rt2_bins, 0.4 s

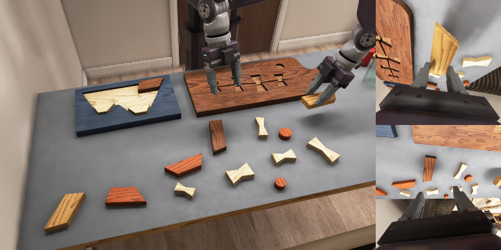R 351 -262 189, 40 1 -92, 0 100 1, 70. L 458 17 107, -7 -41 -91, 99 -16 -1, 42. Base. Camera 935 -696 828, -59 31 -75, 47 88 -1

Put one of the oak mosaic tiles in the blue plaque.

0 128 129 128 128 128 128 64 128 129 128 128 128 128 167 127 125 128
